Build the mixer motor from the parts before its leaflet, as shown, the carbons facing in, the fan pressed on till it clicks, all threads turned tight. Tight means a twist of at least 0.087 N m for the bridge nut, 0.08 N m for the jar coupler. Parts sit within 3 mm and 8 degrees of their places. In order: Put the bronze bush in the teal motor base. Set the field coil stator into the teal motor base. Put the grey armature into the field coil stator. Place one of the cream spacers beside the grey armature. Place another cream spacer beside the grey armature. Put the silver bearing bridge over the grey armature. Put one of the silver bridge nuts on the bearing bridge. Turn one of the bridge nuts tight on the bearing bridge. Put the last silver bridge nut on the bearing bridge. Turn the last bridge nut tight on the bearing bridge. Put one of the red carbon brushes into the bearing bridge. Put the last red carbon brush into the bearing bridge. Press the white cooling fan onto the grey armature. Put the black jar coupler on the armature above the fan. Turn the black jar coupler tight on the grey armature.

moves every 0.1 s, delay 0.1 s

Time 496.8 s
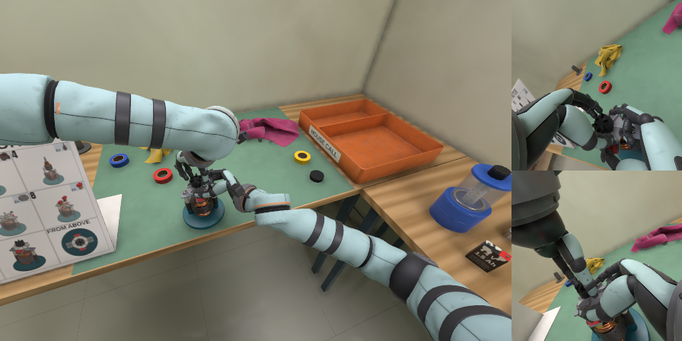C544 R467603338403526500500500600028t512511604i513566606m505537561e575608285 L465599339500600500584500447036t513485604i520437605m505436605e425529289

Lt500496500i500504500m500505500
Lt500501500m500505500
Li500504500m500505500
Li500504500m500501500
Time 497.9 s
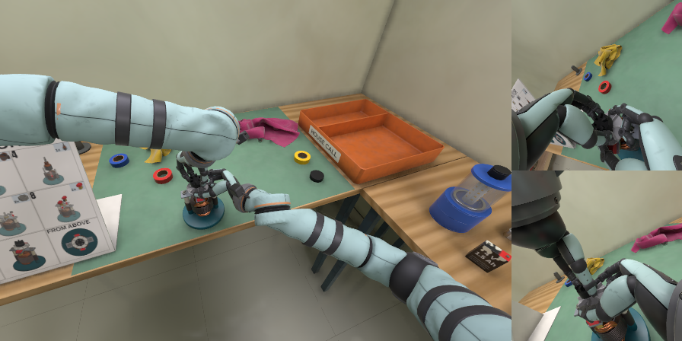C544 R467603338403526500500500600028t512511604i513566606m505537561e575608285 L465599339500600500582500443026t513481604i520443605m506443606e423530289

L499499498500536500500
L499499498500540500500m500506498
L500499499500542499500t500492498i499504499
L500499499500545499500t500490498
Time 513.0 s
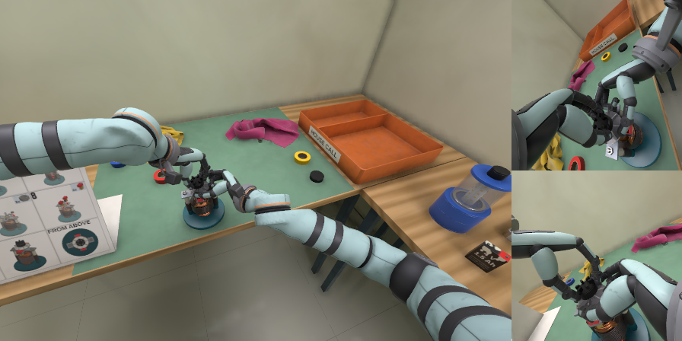C544 R467604338403526500500500600027t512511604i513566606m505537561e575608285 L465599338499600500441499419025t512480605i520443605m505442605e393545276

L501498499499549499500
L501498499500547499500
L501498498500545499500
L501498498500543500500
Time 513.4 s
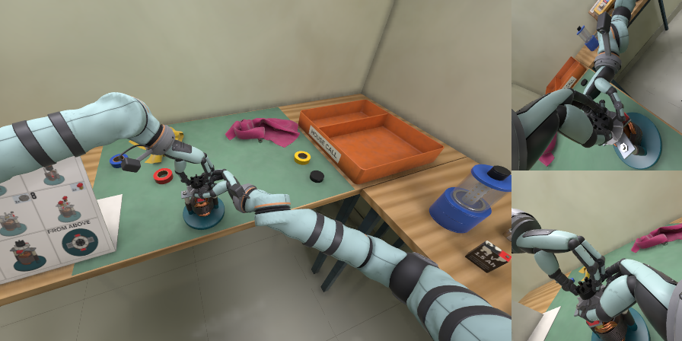C544 R467604338404526500500500600027t512511604i513566606m505537561e575608285 L465599338500600500402500481025t513480605i520443605m505443605e397555280

L501498498500539500500
L501498498501534500500
L501498498501522501500
hold
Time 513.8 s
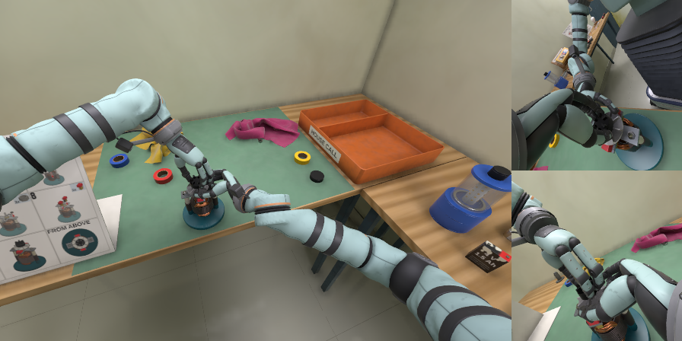C544 R467604338404526500500500600027t512511604i513566606m505537561e575608285 L465599338502600500408502539025t513480605i520443605m505443605e408558287

hold
Lt500492498i499503499m500503499
Lt500497500i500501500m500501500
Lt500501500i500499500m500499500
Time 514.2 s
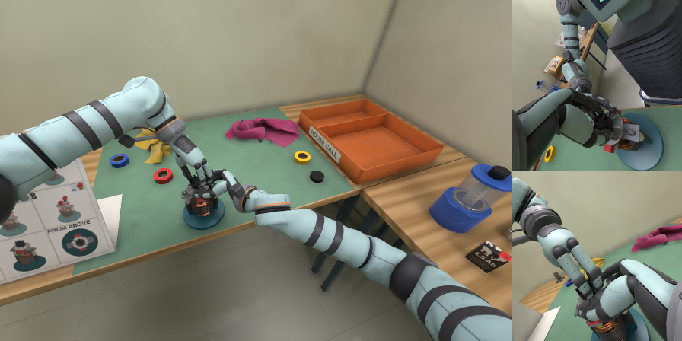C544 R467604338403526500500500600027t512511604i513566606m505537561e575608285 L465599338501600500411500545026t513481605i520443605m505443606e410558288

Lt500501500
Lt500501500i500498500m500498500
Lt500501500i500497500m500497500
Lt500504500i500494500m500494500
Lt500506500i500494500m500493500
Lt500504500i500495500m500495500
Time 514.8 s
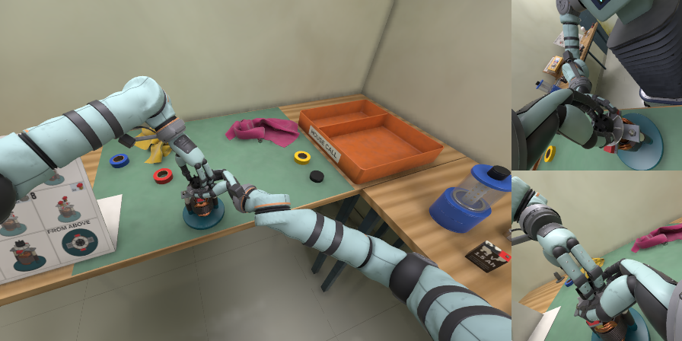C544 R467604338403526500500500600027t512511604i513566606m505537561e575608285 L465599338500600500411500545035t513485605i520438605m505438605e410558288

Lt500501500
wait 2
L500499498500499500500
L500499498500487500500
L500498499500473500500
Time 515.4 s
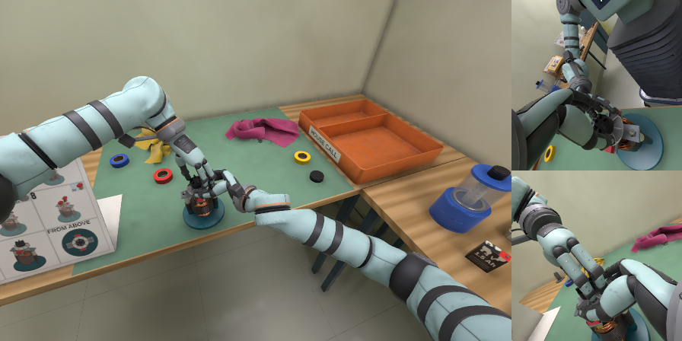C544 R467604338403526500500500600027t512511604i513566606m505537561e575608285 L465599338500600500409500542040t513487605i520434605m506434606e408558287

L500498499500464500500
L499498499500460500500
L500499499500457500500
L500499499500454500500
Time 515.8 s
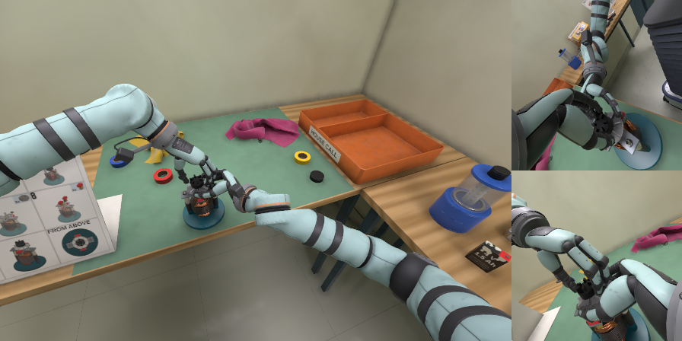C544 R467604338403526500500500600027t512511604i513566606m505537561e575608285 L465599338499600500400499495040t513487605i520434605m505434606e399557282

L500499499501452499500
L500498499501451499500
L500498499500450500500
L500499500500449500500
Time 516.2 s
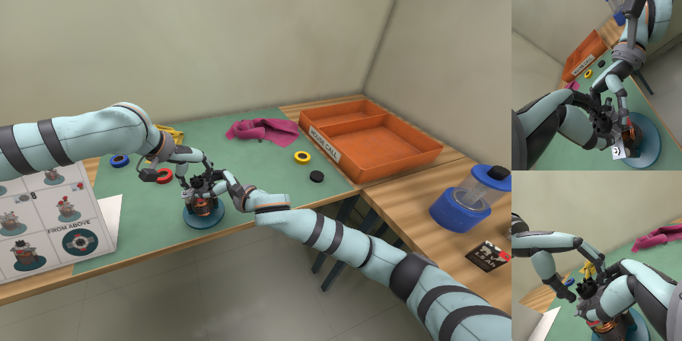C544 R467604338403526500500500600028t512511604i513567606m505537561e575608286 L465599338500600499435499424040t513487605i520434605m506435605e393545276

L501499500501449500500
L500498500501449500500m499499500
L500498500501451500500
L500498499500452501500
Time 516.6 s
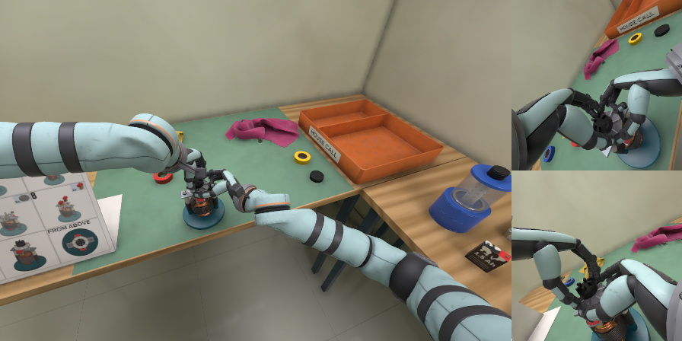C544 R467604338403526500500500600028t512511604i513567606m505537561e575608286 L465599338501600500498500400040t512487605i520436605m505434605e399540280

L500499499500455501500
L501499499500458501500
L500498498499461501500m501500500
L500498498499465501500
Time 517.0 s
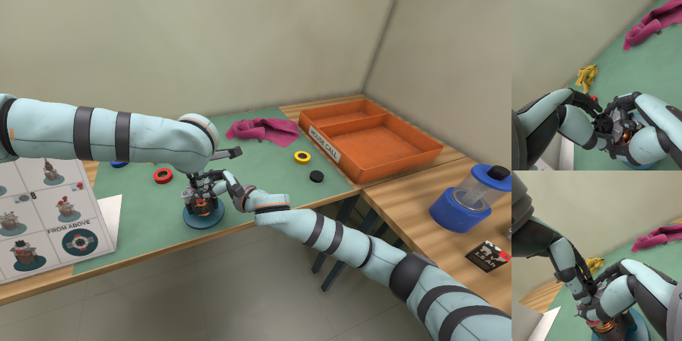C544 R467604338403526500500500600027t512511604i513566606m505537561e575608285 L465599338501600501568500426040t512487605i520434605m505434605e419531288

L501498499500478501500
hold
hold
L499498498
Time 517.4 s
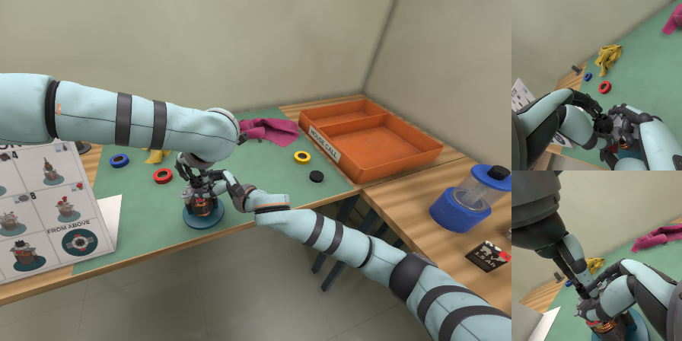C544 R467604338403526500500500600027t512511604i513566606m505537561e575608285 L465599339500600501585500447040t512487605i520434605m506434605e425529289

Lt500497500i500502500m500502500
Lt500494500i500505500m500505500
hold
Lt500494500i500505500m500505500
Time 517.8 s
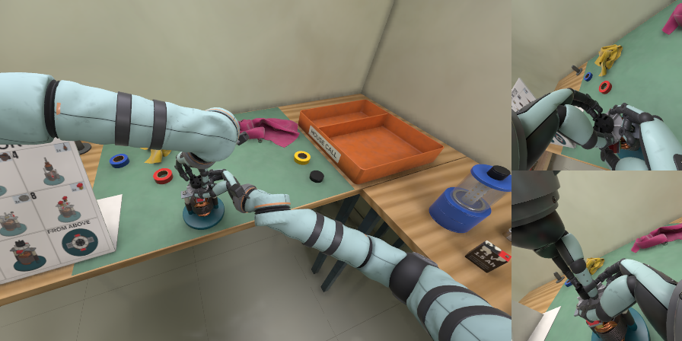C544 R467604338403526500500500600027t512511604i513566606m505537561e575608285 L465599338500600501584500446034t512484605i520437605m506437605e425529289

Lt500494500i500505500m500505500
L500499499t500500499i500505500m500505500
Li500503500m500501500
Lt501493498i499501499m500501499
Lt501488498i499503499m500503499
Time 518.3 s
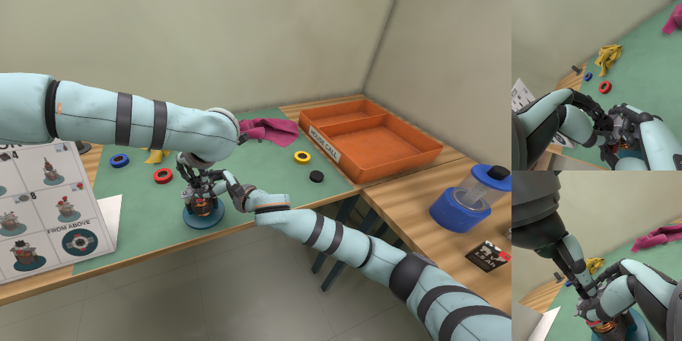C544 R467604338403526500500500600027t512511604i513566606m505537561e575608285 L465599338500600501584500446027t513481604i520442605m506441605e425529289

Lt501487498m499504499
L500498499500501500500i500504499
L499498499500513500500i500505499
L499499499500527500500t500490498
L499499499500535500500i499505499m500504498
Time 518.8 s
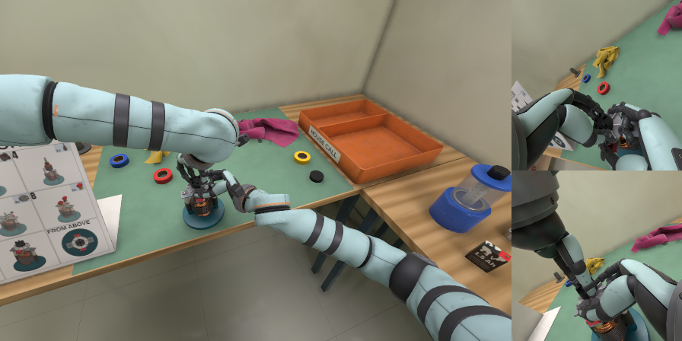C544 R467604338403526500500500600027t512511604i513566606m505537561e575608285 L465599338500600500580500439025t513479605i520441605m505442605e423530289

L499498499500540500500
L500498499499543499500
L500499499499546499500
L500499499500548499500
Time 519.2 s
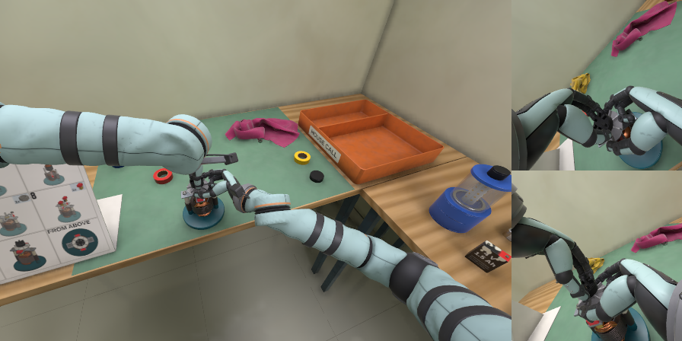C544 R467604338403526500500500600027t513511604i513566606m505537561e575608285 L465599338500600499532500405025t512479604i520441605m505442605e407537284

L500498498500550499500e469518482
L500498498500551499500
L501499499500552499500
L501499499500551499500
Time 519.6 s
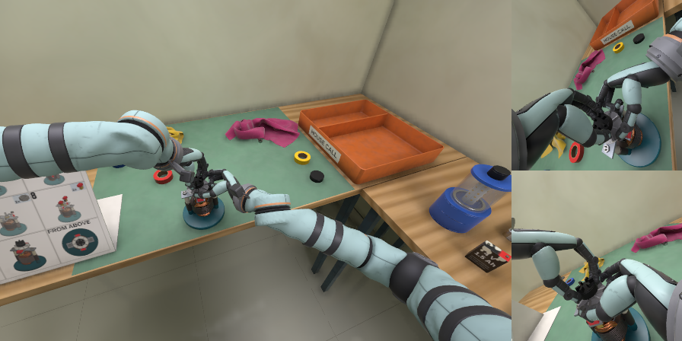C544 R467604338404526500500500600027t513511604i513566606m505537561e575608285 L465599338499600499458499409025t512479604i520441605m505441605e394545277

L501498499500550499500
L501498499500549499500
L501498499500548499500
L501498498500545499500
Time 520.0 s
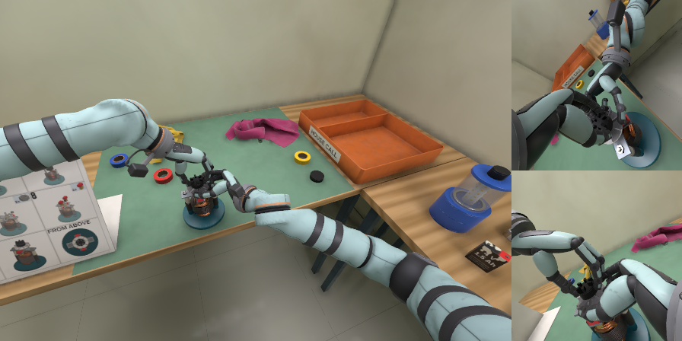C544 R467604338404526500500500600027t513511604i513566606m505537561e575608285 L465599338499600500407499464025t512479605i520442605m505441605e394554278

L502498498500542500500
L502498498500539500500
R500499499500500501500 L501498498500535500500
L501498498501522501500
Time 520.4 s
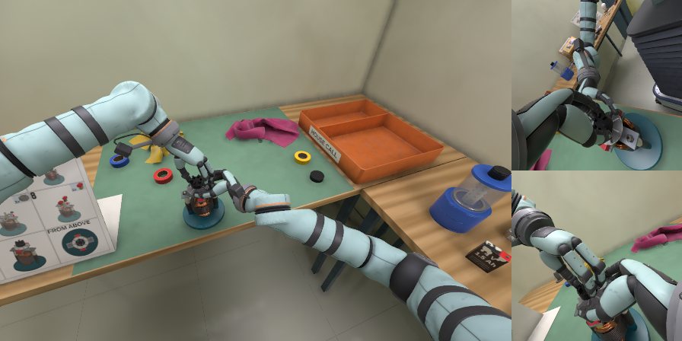C544 R467603338403526500500500600027t513511604i513566606m505537560e575608285 L465599338501600500406501533025t512480605i520442605m505442605e409559287

hold
hold
L500498498500500501500t501492498i500503499m501503499
Lt500497500i500501500m500501500
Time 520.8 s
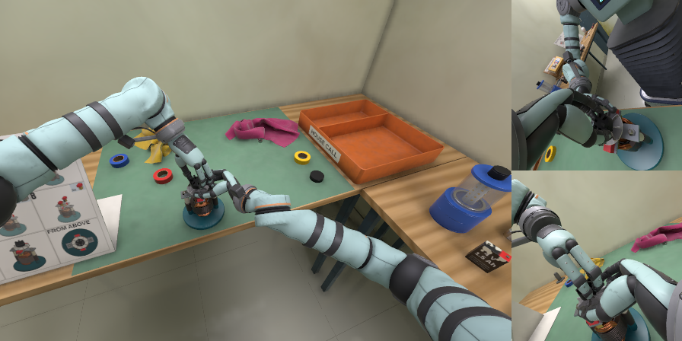C544 R467604338403525500500500600027t513511604i513566606m505537560e575608285 L465599338501600500411501545025t512480605i520442605m505442605e410559288

Lt500501500i500499500m500499500
Lt500501500i500498500
Lt500501500i500498500m500498500
Lt500501500i500497500m500497500
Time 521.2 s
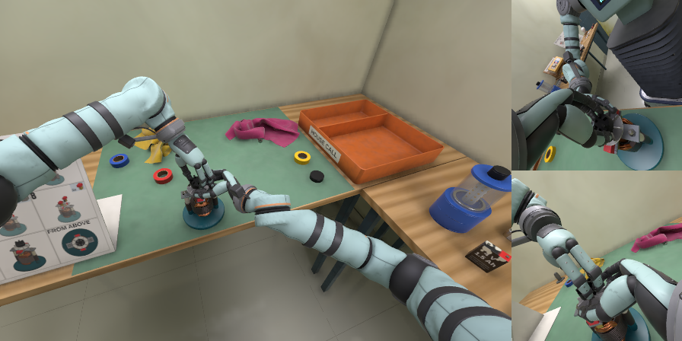C544 R467604338403525500500500600027t513511604i513566606m505537561e575608285 L465599338501600500411501545029t512483605i520441605m505441605e410559288

Lt500505499i500495500m500494500
Lt501506499i500495500
Lt501504499
Lt501501500i500498500
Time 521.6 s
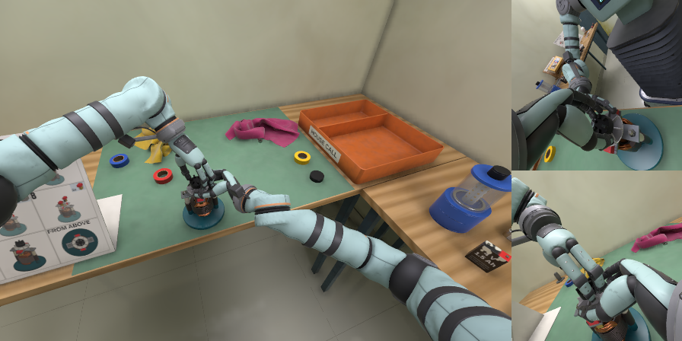C544 R467604338403525500500500600027t513511604i513566606m505537561e575608285 L465599338500600500411500545039t512487604i520436605m505436605e410559288

L500498499500499500500
L500498499500487500500
L500499499500473500500e478497489
L500499498500464500500
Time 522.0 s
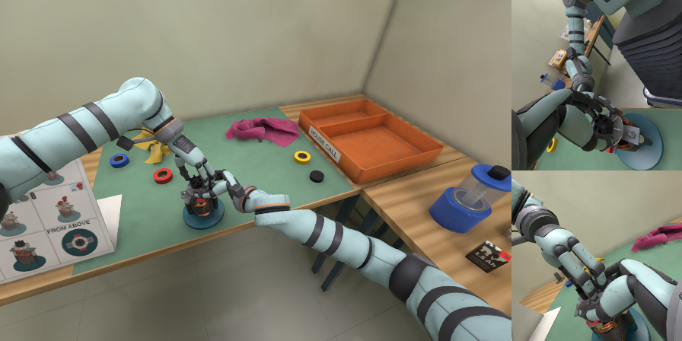C544 R467604338403525500500500600027t513511604i513566606m505537561e575608285 L465599338500600500403500526040t512487604i520435605m505435605e405558285

L499498499500460500500
L500498499500457500500
L500499499500454500500
L500498499501452500500
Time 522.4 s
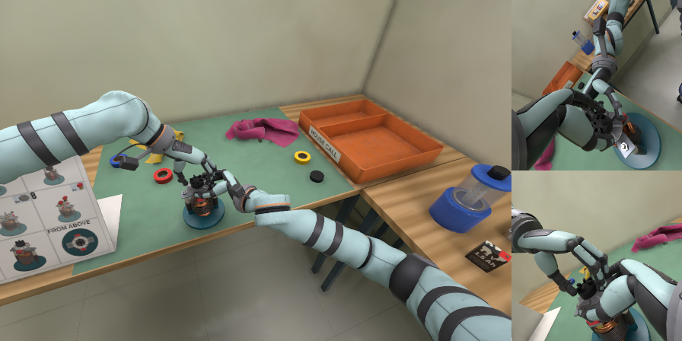C544 R467604338403525500500500600027t513511604i513566606m505537561e575608285 L465599338499600500408499462040t512487604i520435605m505435605e394553278

L500498499501451500500
L501498499501450499500
L501498500501449499500m500499501
L500498500500449500500
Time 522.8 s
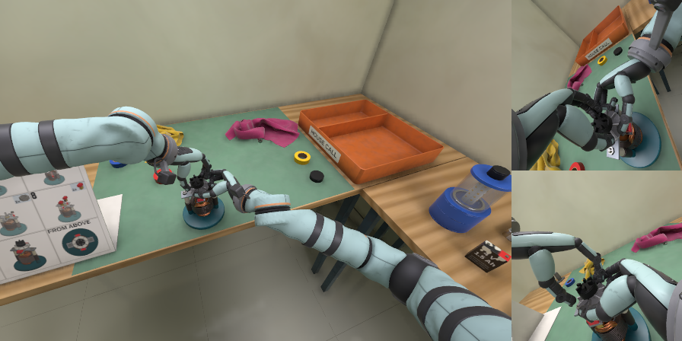C544 R467604338403525500500500600027t513512604i513566606m505537561e575608285 L465599338500600500451500413040t513487604i520435605m505435605e393544276

L500498499500449500500
L501498499501450501500
L501498499501452501500
L500499499500455501500
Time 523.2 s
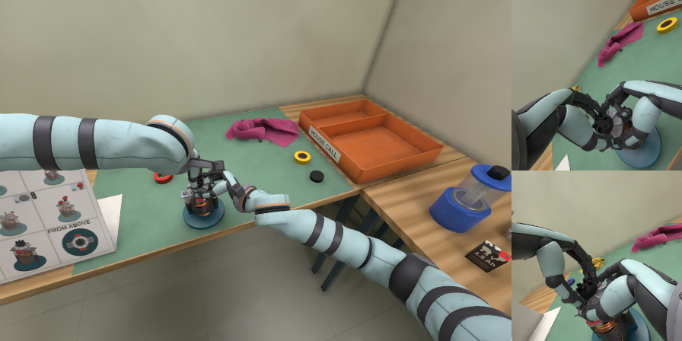C544 R467604338403525500500500600027t512512604i513566606m505537561e575608285 L465599338501600500525500403040t512487604i520435605m505434605e403537282

L500499499499458501500
L500498499500462501500
L500498498500466502500
L500498498499478501500
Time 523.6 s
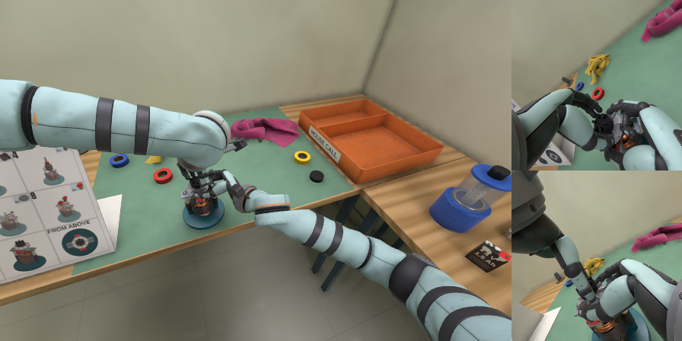C544 R467604338403525500500500600027t513512604i513566606m505537561e575608285 L465599338500600501581500441040t512487604i520435605m505434605e423529288

hold
hold
hold
hold
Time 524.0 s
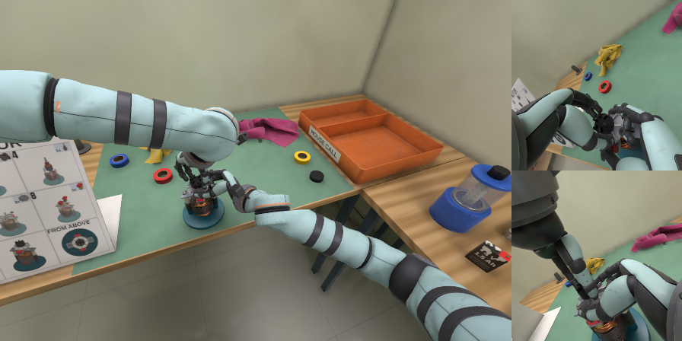C544 R467604338403525500500500600027t513512604i513566606m505537561e575608285 L465599338500600500584500446040t512487604i520435605m505434605e426528289

Lt500495500i500505500m500505500
hold
Lt500495500m500505500
Lt500496500i500504500m500505500
Lt500496500i500504500m500505500
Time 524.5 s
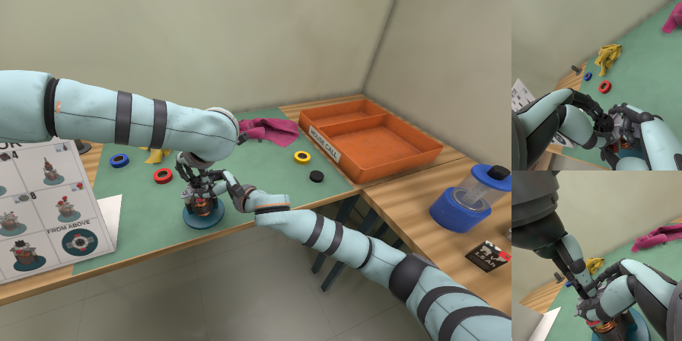C544 R467604338403525500500500600027t513512604i513566606m505537561e575608285 L465599338500600500584500446031t513483604i520440605m505439605e426528289

Lt500496500i500504500m500506500
Lt500499500i499500500m500501499
Lt501495499i499502500m500502499
Lt501490498i499504499m500504498
hold
L500498499500506500500t501490498i500506499m500506498
